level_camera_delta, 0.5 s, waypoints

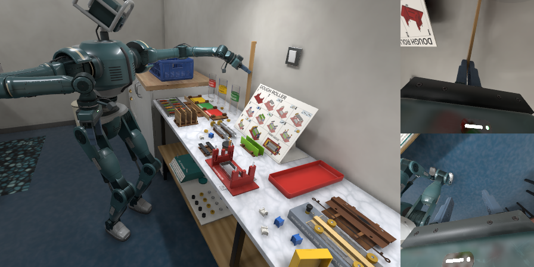R -379 418 714, 1 100 1, 12 1 -99, 66. L 316 284 1362, 86 51 -5, 10 -8 99, 5. Base. Camera 597, 2 48 88, 100 -4 0

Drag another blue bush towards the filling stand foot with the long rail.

R500500500 L494501496507536497495 B500500500
